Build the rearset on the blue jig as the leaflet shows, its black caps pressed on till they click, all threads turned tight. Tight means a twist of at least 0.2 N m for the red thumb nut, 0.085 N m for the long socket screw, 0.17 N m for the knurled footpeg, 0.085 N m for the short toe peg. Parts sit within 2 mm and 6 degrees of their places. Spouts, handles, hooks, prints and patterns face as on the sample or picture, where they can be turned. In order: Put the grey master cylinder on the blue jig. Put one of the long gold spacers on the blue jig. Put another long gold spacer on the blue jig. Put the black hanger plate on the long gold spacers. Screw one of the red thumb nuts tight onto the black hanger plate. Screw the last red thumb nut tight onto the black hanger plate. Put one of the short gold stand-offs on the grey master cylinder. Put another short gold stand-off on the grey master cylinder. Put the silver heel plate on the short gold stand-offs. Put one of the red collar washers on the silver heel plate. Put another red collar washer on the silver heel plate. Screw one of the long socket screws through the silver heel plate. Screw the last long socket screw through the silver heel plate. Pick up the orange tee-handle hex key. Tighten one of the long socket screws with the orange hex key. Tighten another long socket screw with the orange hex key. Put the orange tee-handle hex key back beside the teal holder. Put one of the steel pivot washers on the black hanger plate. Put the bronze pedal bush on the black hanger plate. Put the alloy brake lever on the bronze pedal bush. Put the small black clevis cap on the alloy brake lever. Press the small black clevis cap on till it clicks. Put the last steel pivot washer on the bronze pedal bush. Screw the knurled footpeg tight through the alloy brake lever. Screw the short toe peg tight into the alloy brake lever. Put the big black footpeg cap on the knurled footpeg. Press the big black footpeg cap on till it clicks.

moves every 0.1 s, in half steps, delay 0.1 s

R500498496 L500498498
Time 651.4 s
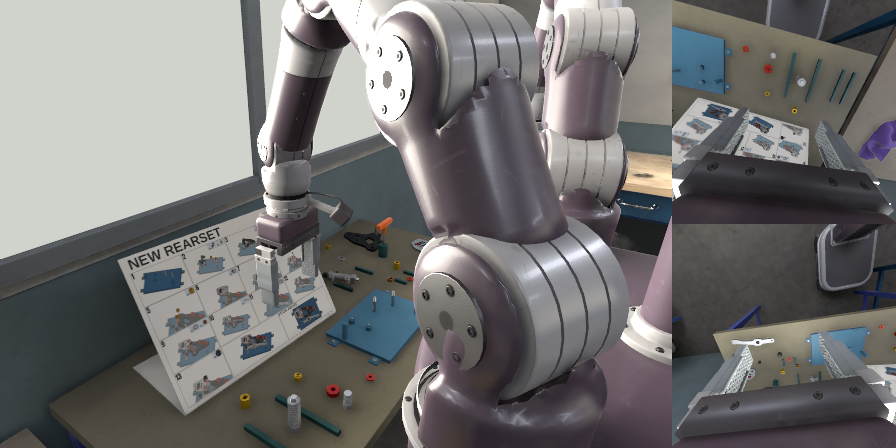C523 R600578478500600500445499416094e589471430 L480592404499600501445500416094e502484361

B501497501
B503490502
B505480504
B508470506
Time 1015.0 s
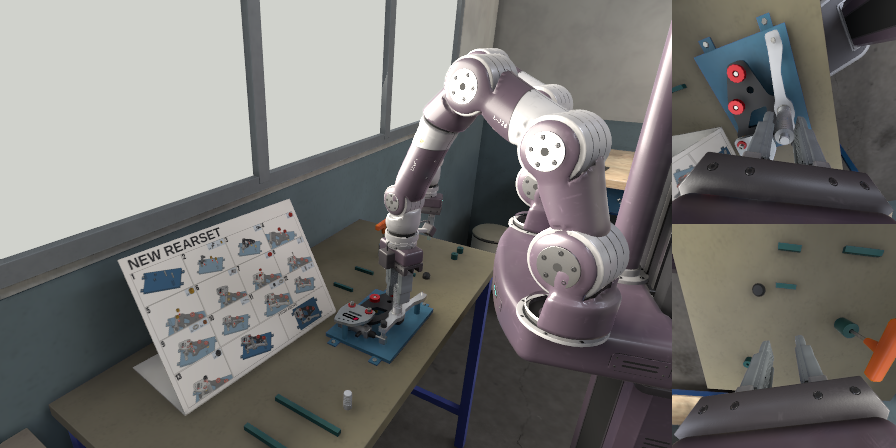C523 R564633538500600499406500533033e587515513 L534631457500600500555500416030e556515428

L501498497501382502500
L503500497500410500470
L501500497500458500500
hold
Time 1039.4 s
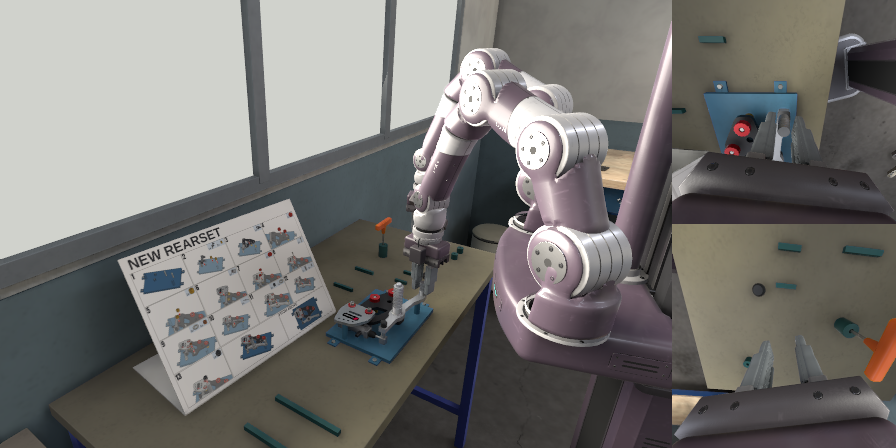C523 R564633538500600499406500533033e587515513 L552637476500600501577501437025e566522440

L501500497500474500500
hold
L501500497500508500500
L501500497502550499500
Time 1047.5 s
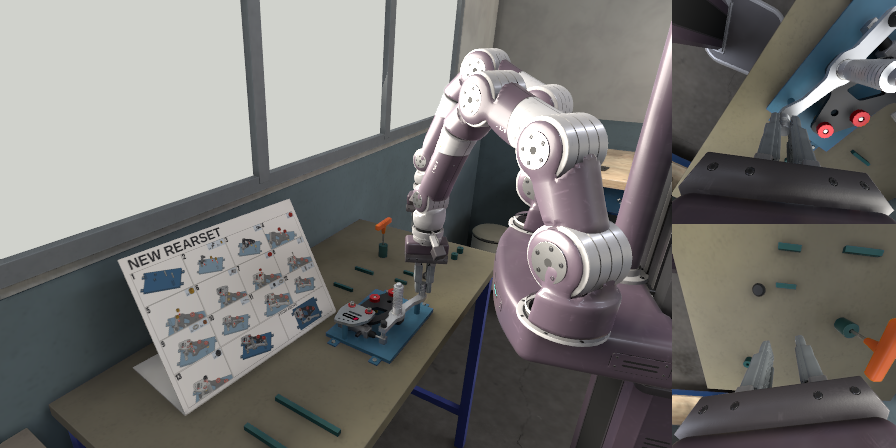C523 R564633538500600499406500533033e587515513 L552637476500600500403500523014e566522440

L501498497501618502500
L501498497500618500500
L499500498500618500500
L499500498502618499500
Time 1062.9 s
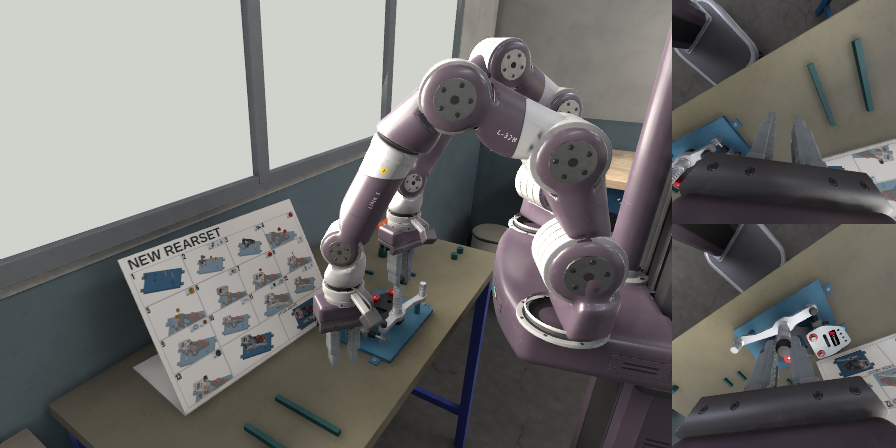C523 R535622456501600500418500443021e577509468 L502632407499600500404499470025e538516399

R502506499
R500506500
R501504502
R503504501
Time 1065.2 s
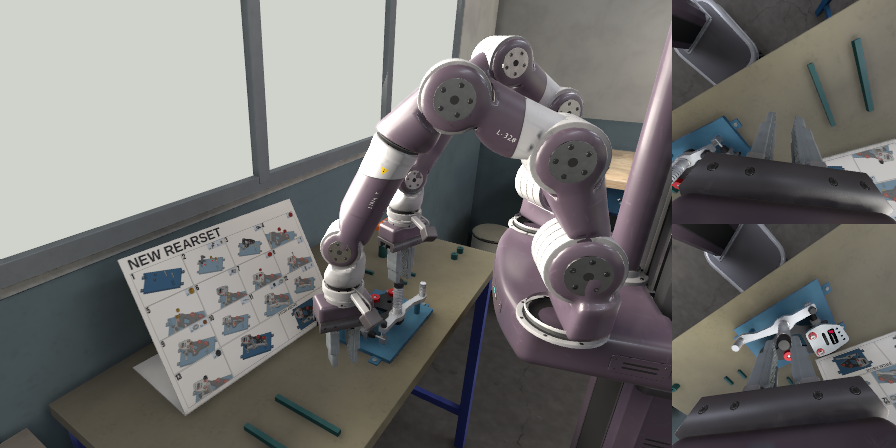C523 R535620456500600500418500443007e578509468 L502632407499600500404499470025e538516399

hold
hold
R502502499
R502506499
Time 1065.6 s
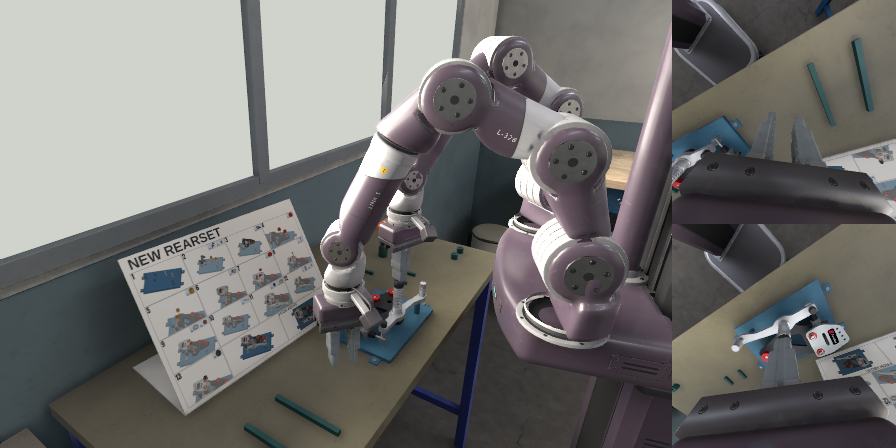C523 R535620456500600500418500443000e578509468 L502632407499600500404499470025e538516399

R503508501
R503508501
R503512501
R503516501
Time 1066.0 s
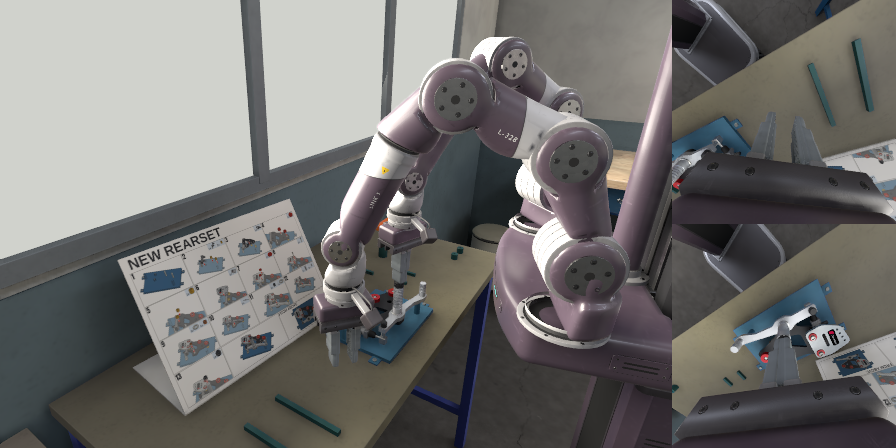C523 R535621456500600500418500443000e578509468 L502632407499600500404499470025e538516399

R503516501
R503520501
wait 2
R503512501
R503506501
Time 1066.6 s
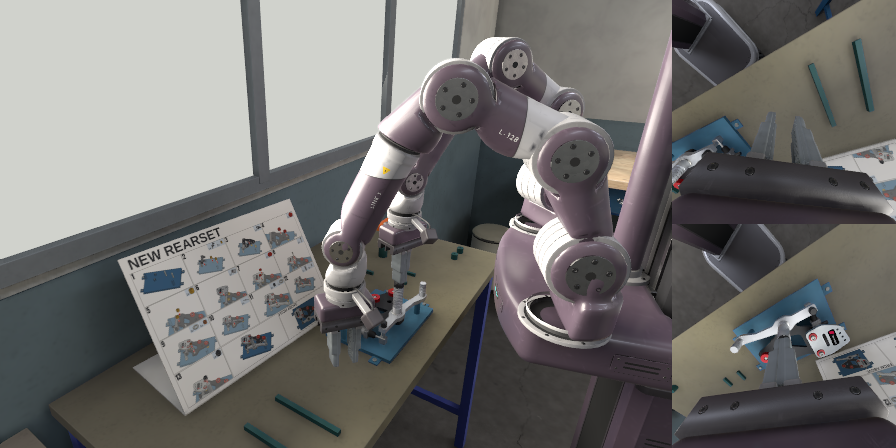C523 R535621456500600500418500443000e577509468 L502632407499600500404499470025e538516399

R503500501
R503494501500500500530
hold
hold
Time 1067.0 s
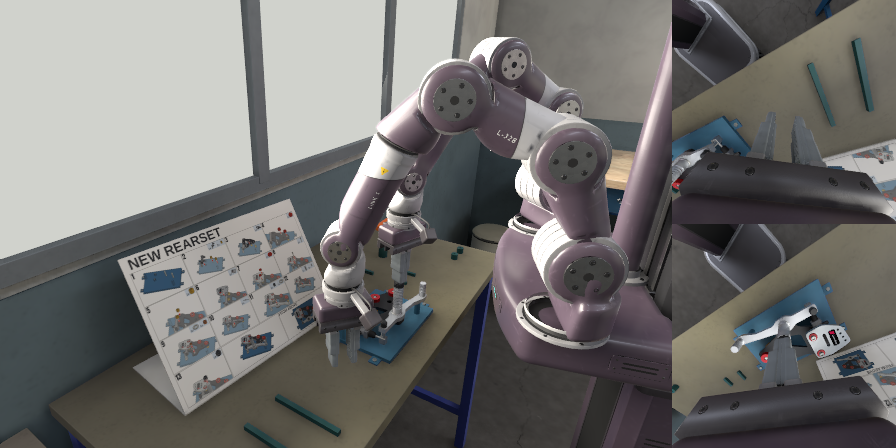C523 R535621456500600500418500443012e578509468 L502632407499600500404499470025e538516399

hold
hold
R502506499
R502512499
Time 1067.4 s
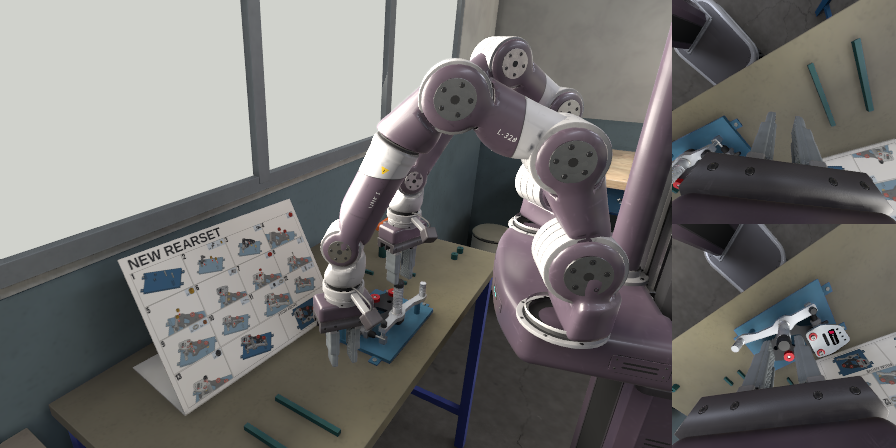C523 R535621456500600500418500443030e578509468 L502632407499600500404499470025e538516399

R503514501
R503512501
hold
hold
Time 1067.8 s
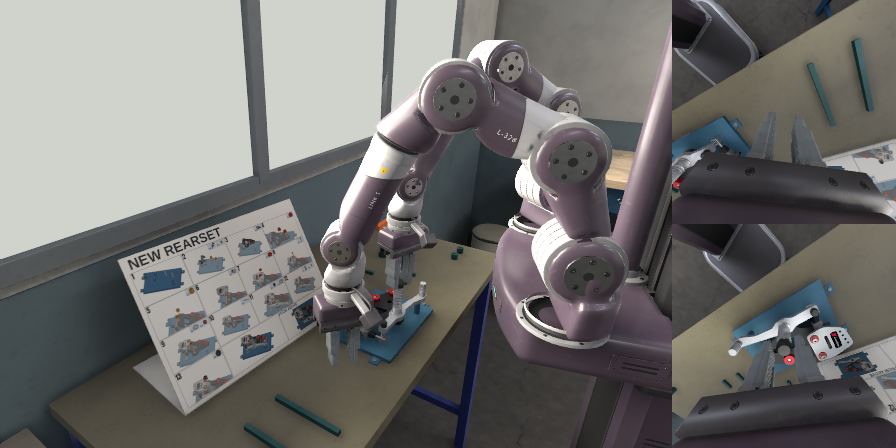C523 R535624456500600500418500443030e576510467 L502632407499600500404499470025e538516399

R501500502500500500470
hold
R502498499
hold
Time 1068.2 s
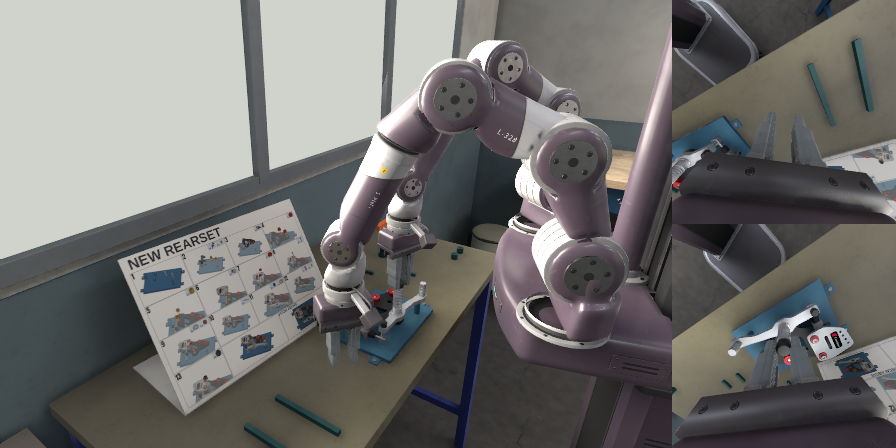C523 R535624456501600500418501443021e576511467 L502632407499600500404499470025e538516399

hold
hold
R502496499
hold
hold
R502496499498500501510
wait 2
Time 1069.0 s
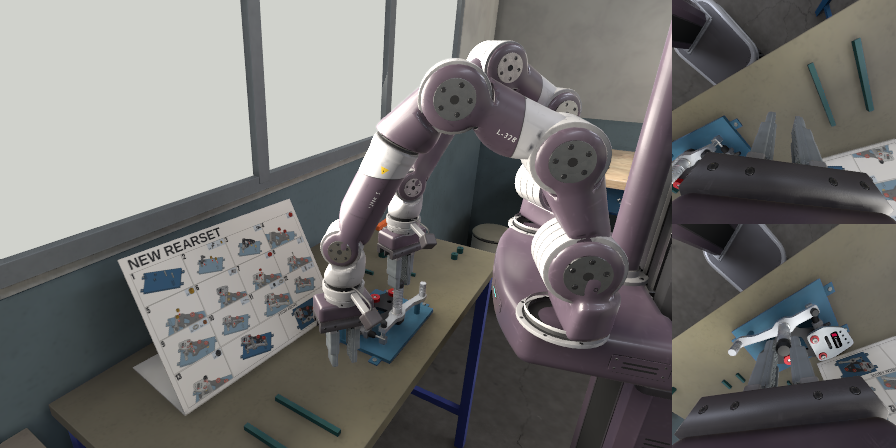C523 R535624456500600500418500443021e576511467 L502632407499600500404499470025e538516399

hold
hold
hold
hold
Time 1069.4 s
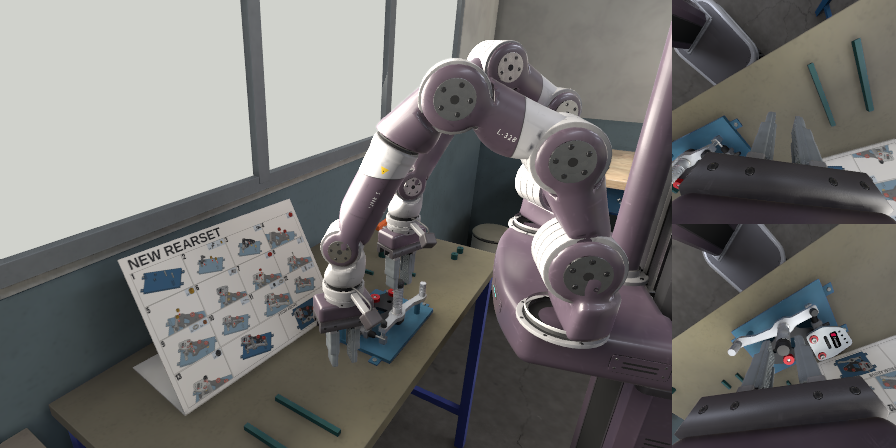C523 R535623456500600500418500443031e576510467 L502632407499600500404499470025e538516399

hold
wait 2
R503482501
R505468506
R514464535
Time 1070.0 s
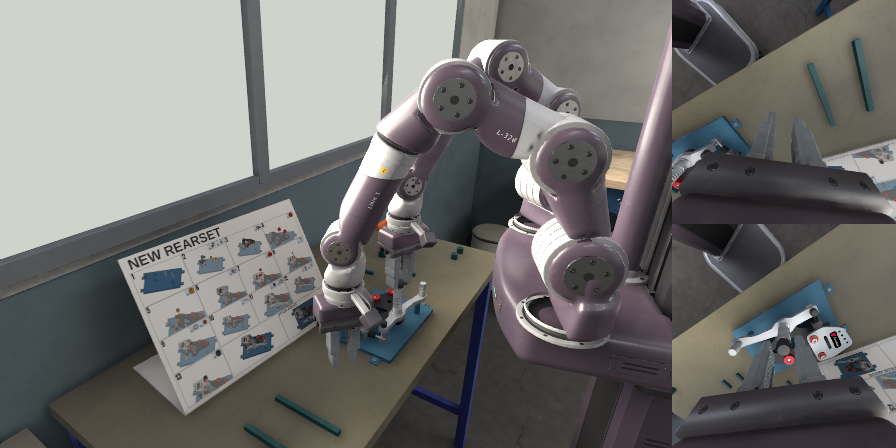C523 R535622456500600500418500443031e577510468 L502632407499600500404499470025e538516399

R527472569
R535490596
R542508610
R544520614
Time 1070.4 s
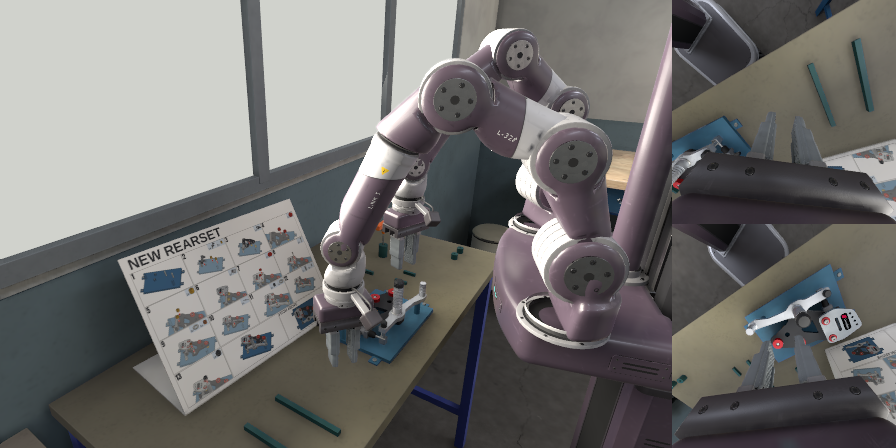C523 R539617469500600499418499443031e584505475 L502632407499600500404499470025e538516399

R544524614
R544530610
R541534602
R535542585
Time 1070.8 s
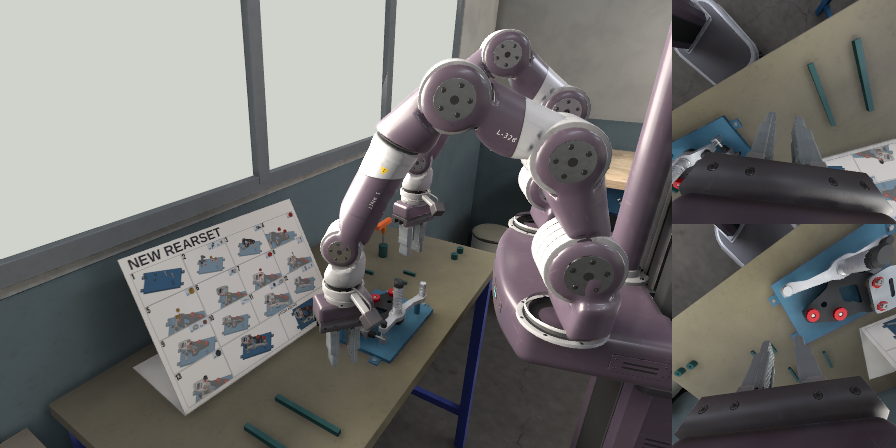C523 R548622494500600498418499443031e585506486 L502632407499600500404499470025e538516399

R526546565
R516538539
R508528516
R504516505
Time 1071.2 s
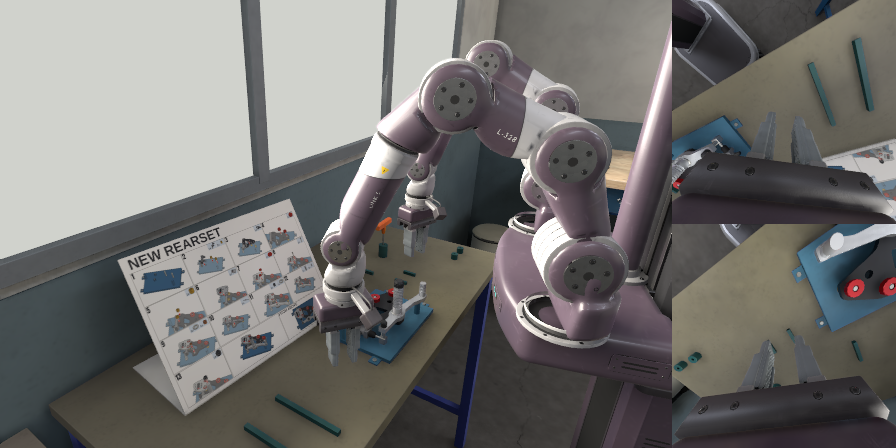C523 R553631508500600498418499443031e582511495 L502632407499600500404499470025e538516399

hold
R502498499
hold
hold
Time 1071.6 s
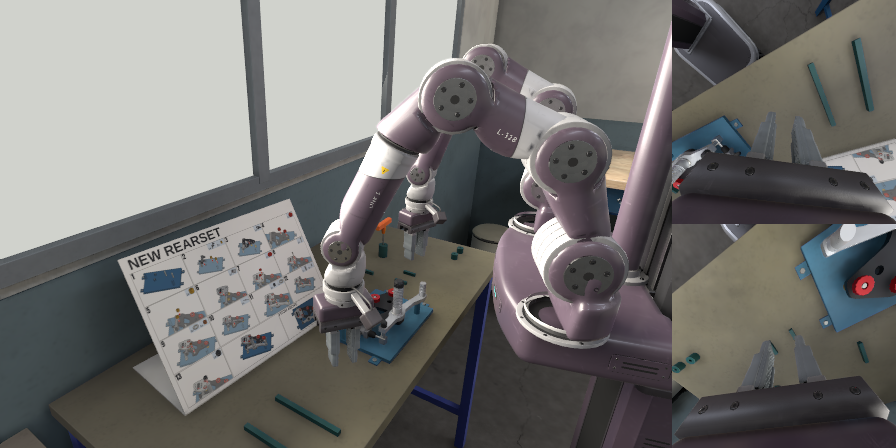C523 R553633508500600499418500443031e580512496 L502632407499600500404499470025e538516399

hold
hold
hold
hold
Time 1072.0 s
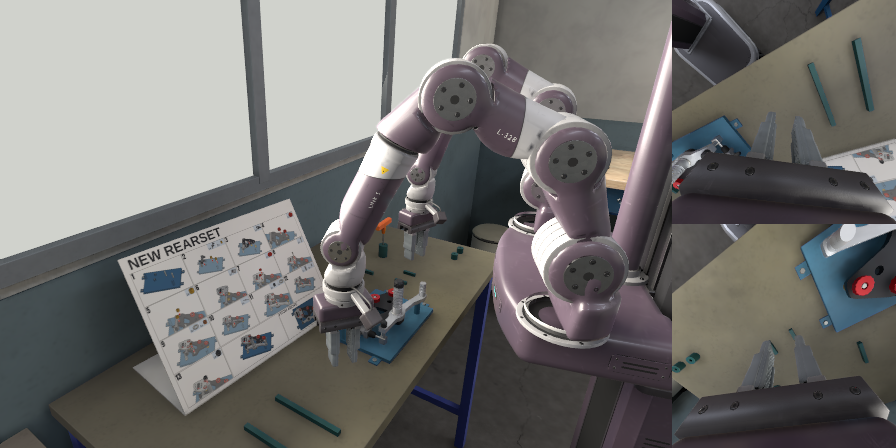C523 R553633508500600499418500443031e580512496 L502632407499600500404499470025e538516399

hold
hold
hold
hold
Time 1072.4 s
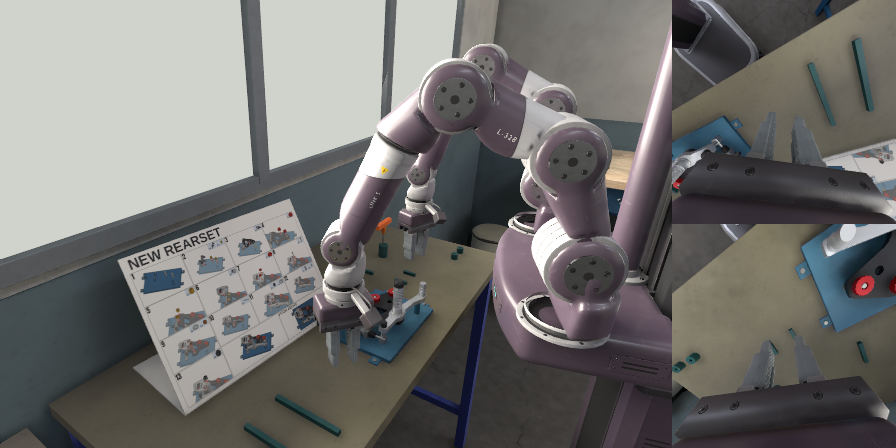C523 R553633508500600499418500443031e580512496 L502632407499600500404499470025e538516399

done
